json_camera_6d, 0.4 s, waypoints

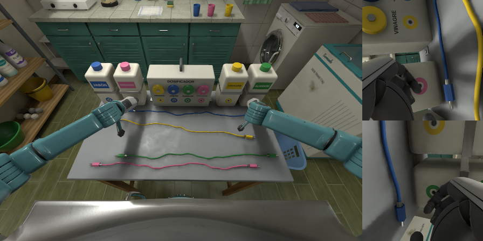R 381 -37 667, 70 34 62, -9 -82 56, 21, tips 17 22 107, 17 72 108, 6 43 74. L -271 -68 672, -52 1 85, -67 62 -42, 24, tips 16 -19 106, 17 -72 107, 6 -44 74. Base. Head 0 56. Camera 578, 0 -56 -83
{"right": {"position": [0.381, -0.037, 0.667], "rotation": [-0.706, 0.450, 0.547, -0.092, -0.824, 0.560], "gripper": 0.021, "thumb": [0.017, 0.022, 0.107], "index": [0.017, 0.072, 0.108], "middle": [0.006, 0.043, 0.074]}, "left": {"position": [-0.271, -0.068, 0.672], "rotation": [0.531, 0.788, 0.312, -0.667, 0.616, -0.420], "gripper": 0.024, "thumb": [0.016, -0.019, 0.106], "index": [0.017, -0.072, 0.107], "middle": [0.006, -0.044, 0.074]}, "base": [0.000, 0.000, 0.000], "head": [0.000, 0.977]}

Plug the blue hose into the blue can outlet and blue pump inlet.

{"right": {"position": [0.381, -0.037, 0.666], "rotation": [-0.709, 0.453, 0.541, -0.098, -0.823, 0.560], "gripper": 0.021, "thumb": [0.016, 0.021, 0.107], "index": [0.017, 0.073, 0.108], "middle": [0.006, 0.043, 0.074]}, "left": {"position": [-0.269, -0.064, 0.691], "rotation": [0.529, 0.788, 0.314, -0.671, 0.616, -0.414], "gripper": 0.013, "thumb": [0.017, -0.025, 0.105], "index": [0.017, -0.067, 0.106], "middle": [0.006, -0.043, 0.073]}, "base": [0.000, 0.000, 0.000], "head": [0.011, 0.969]}
